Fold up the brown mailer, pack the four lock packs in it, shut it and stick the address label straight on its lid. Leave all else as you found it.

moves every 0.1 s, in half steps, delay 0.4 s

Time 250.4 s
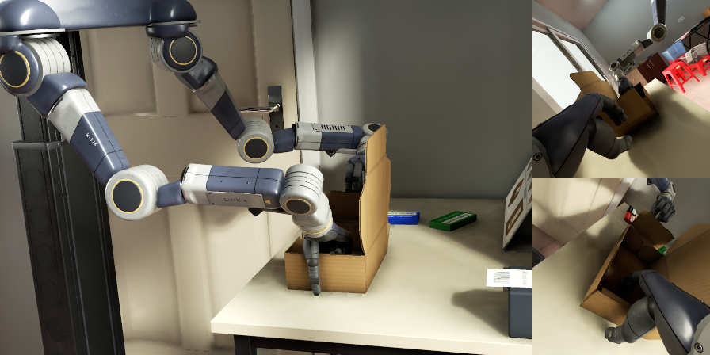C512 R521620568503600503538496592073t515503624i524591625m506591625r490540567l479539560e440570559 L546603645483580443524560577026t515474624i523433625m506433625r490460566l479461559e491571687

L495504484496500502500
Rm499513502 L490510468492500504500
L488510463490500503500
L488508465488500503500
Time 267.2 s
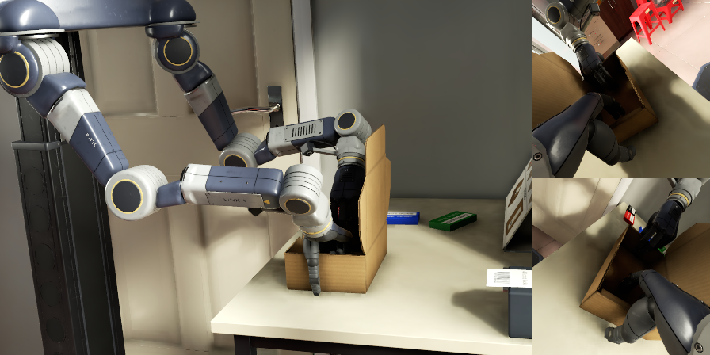C512 R521620568503600503539496592073t515503624i524591625m507591625r490540567l476538560e440570559 L537612616502600499528500596058t515490624i524417625m506417625r490461572l479461559e483578677

Rl499500500 Lr500503489
Rt499501500
Lr500501496
R490524495t498499500i500502500m499498502 L500494498t500503501i500496500m500496500r500500498
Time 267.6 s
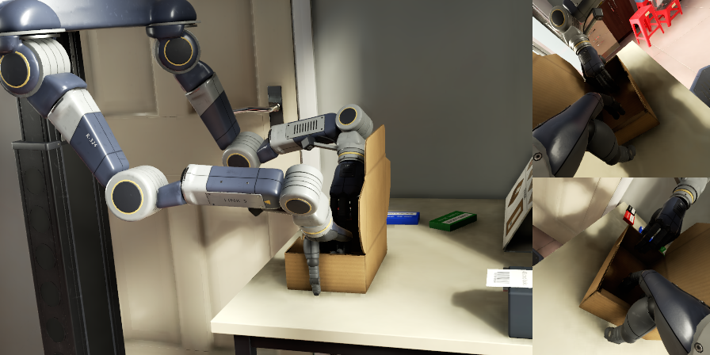C512 R521620568503600503539496592073t516503624i524591625m507591625r490540567l477538560e440570559 L536609615500600500529500596058t515490624i524417625m506417625r490457581l479461559e485578677

R490506495m499499502 L500464502t500512501i500488500m500487500r500500498
R490482495t499498500 L503434510500498500500t500517500i500485500m500482500r500500498
R492456496t501499500 L501432522500490500500i500489500r500500498
R496430498m500501499l501500500 L500446536500478500500i500492500r500500498
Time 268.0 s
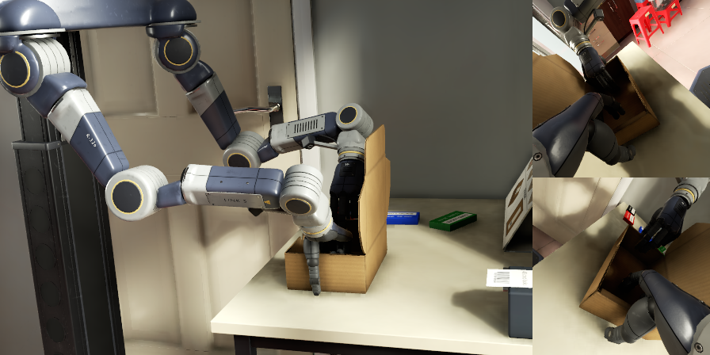C512 R521620568503600503539496592073t515503624i524591625m507591625r490540567l476538560e440570559 L536609616500600500529500596058t515490624i524417625m506417625r490460570l479461559e485577677

R494420500m500502498l503501500 L501470552500464500500r500500498
R492420498500502500500 L503488564500454500500i500498500
R482430491502508500500 L506496568500450500500e451520515
R467440484504516498500 L506498570500448500500
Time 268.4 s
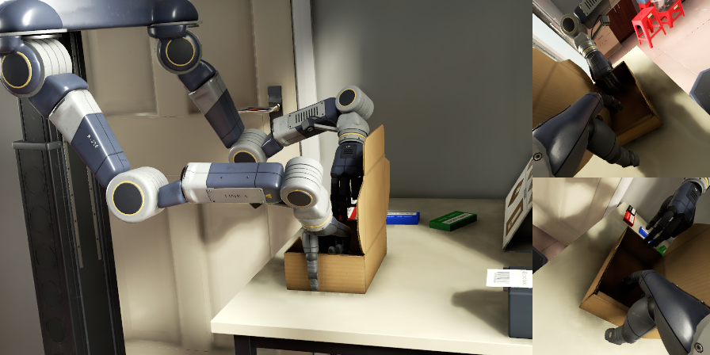C512 R520615567500600501539499592075t514501624i524592625m506590627r490540567l476538560e439570559 L537598618500600500526500597089t515505624i524403626m506401626r490460568l479461559e487576678

R445458473508526494500 L506498570502448500500
R426474464510536491500 L503496568502448500500
R414482458512542491500 L503496568500448500500
R408486457511544489500 L506498570500448500500
